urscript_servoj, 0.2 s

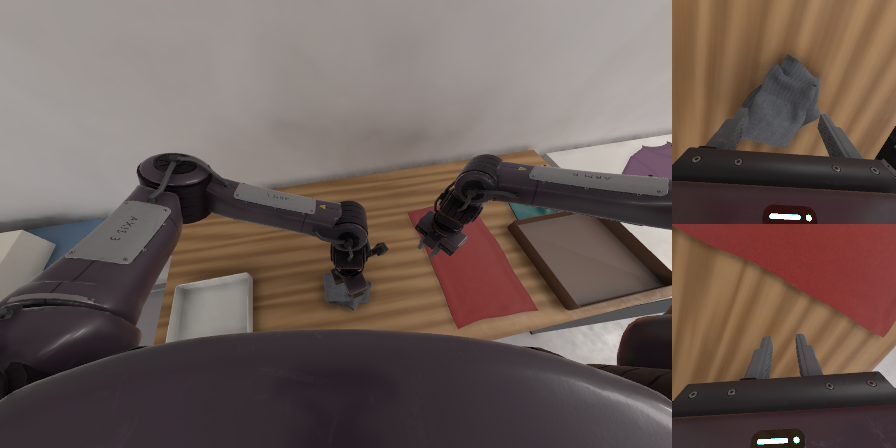R joints 95 57 -118 110 -67 -6 9, 415 -267 124, -1 0 -100, -75 -67 1, 28. L joints 77 8 -108 101 -69 -17 112, 328 -42 79, 0 -6 -100, -94 -35 2, 85. Torso joints 858. Base. Head 0 57. Camera 126 -2 715, 54 0 -84, 0 -100 0
servoj([1.6542, 0.9996, -2.0612, 1.9246, -1.1631, -0.0991, 0.1634]) # right
rq_move(191) # right
servoj([1.3428, 0.1455, -1.8779, 1.7659, -1.2122, -0.2947, 1.9550]) # left
rq_move(58) # left
set_torso([0.858])
set_base([0.000, 0.000, 0.0000])
set_head([0.0017, 1.0001])

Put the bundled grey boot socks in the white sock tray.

servoj([1.3642, 0.1391, -1.8954, 1.7619, -1.2135, -0.2659, 1.8148]) # left
rq_move(41) # left
